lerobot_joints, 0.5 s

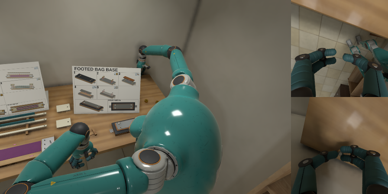R joints 64 88 -81 56 -68 66 84, 415 -665 836, 0 -2 -100, 24 97 -2, 4, tips 0 -12 129, 12 9 130, -12 9 130. L joints 92 68 -89 132 -97 73 -36, 339 177 880, 0 0 -100, -50 -87 0, 14, tips 0 16 129, 12 -15 131, -12 -15 131. Torso joints 468. Base. Camera 20 503 1700, 20 -72 -66, -92 -37 14
{"right_j1.pos": 63.7, "right_j2.pos": 87.8, "right_j3.pos": -80.6, "right_j4.pos": 56.4, "right_j5.pos": -68.1, "right_j6.pos": 66.1, "right_j7.pos": 83.6, "right_grip.pos": 3, "right_thumb_x.pos": 0.0, "right_thumb_y.pos": -12.0, "right_thumb_z.pos": 128.9, "right_index_x.pos": 11.5, "right_index_y.pos": 9.5, "right_index_z.pos": 130.5, "right_middle_x.pos": -11.5, "right_middle_y.pos": 9.0, "right_middle_z.pos": 130.4, "left_j1.pos": 91.6, "left_j2.pos": 68.2, "left_j3.pos": -88.5, "left_j4.pos": 131.5, "left_j5.pos": -97.0, "left_j6.pos": 72.6, "left_j7.pos": -36.0, "left_grip.pos": 11, "left_thumb_x.pos": 0.0, "left_thumb_y.pos": 15.9, "left_thumb_z.pos": 129.5, "left_index_x.pos": 11.5, "left_index_y.pos": -15.2, "left_index_z.pos": 130.8, "left_middle_x.pos": -11.5, "left_middle_y.pos": -14.9, "left_middle_z.pos": 130.8, "t1.pos": 468.5, "forward.pos": 0.0, "left.pos": 0.0, "turn_left.pos": 0.0}

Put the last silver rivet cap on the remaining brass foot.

{"right_j1.pos": 70.0, "right_j2.pos": 102.2, "right_j3.pos": -76.5, "right_j4.pos": 79.2, "right_j5.pos": -72.5, "right_j6.pos": 73.2, "right_j7.pos": 80.1, "right_grip.pos": 2, "right_thumb_x.pos": 0.0, "right_thumb_y.pos": -10.7, "right_thumb_z.pos": 128.3, "right_index_x.pos": 11.5, "right_index_y.pos": 8.3, "right_index_z.pos": 130.0, "right_middle_x.pos": -11.5, "right_middle_y.pos": 8.1, "right_middle_z.pos": 130.1, "left_j1.pos": 91.6, "left_j2.pos": 68.1, "left_j3.pos": -88.6, "left_j4.pos": 131.5, "left_j5.pos": -97.0, "left_j6.pos": 72.5, "left_j7.pos": -36.0, "left_grip.pos": 11, "left_thumb_x.pos": 0.0, "left_thumb_y.pos": 16.4, "left_thumb_z.pos": 130.0, "left_index_x.pos": 11.5, "left_index_y.pos": -15.4, "left_index_z.pos": 130.7, "left_middle_x.pos": -11.5, "left_middle_y.pos": -15.0, "left_middle_z.pos": 130.7, "t1.pos": 468.5, "forward.pos": 0.0, "left.pos": 0.0, "turn_left.pos": 0.0}
